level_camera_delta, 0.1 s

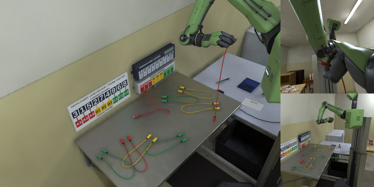R 375 551 948, 90 36 -25, 9 -72 -69, 2, tips 18 34 106, 18 57 108, 7 45 62, -11 43 56. Base. Camera 1030, -5 65 76, 100 8 0

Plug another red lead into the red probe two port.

R500500500500500500498t501510496i502489493m500500500r500500500 B519499458
